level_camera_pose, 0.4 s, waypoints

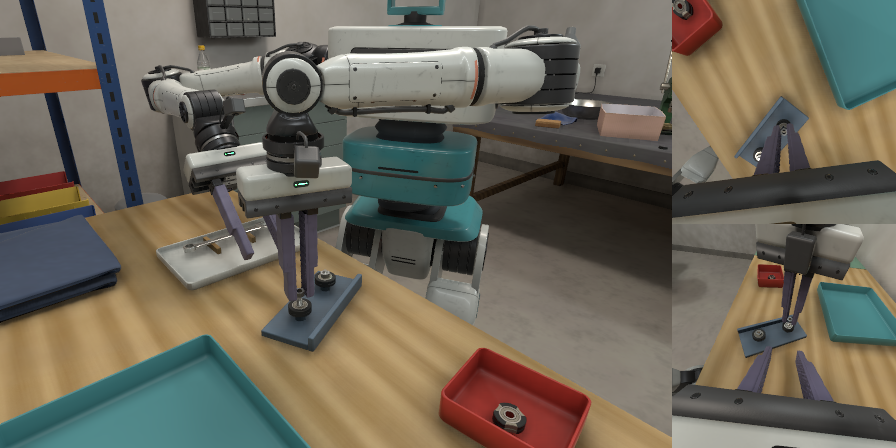R -109 300 583, 43 67 -60, -81 1 -58, 45. L -49 314 487, 0 100 0, -92 0 -38, 12. Base. Camera 1175, 0 42 91, 100 0 0
R473575396543567440419501442045 L488578372500600500408500462012 B500500500

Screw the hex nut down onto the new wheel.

L488581372500600500408500462009
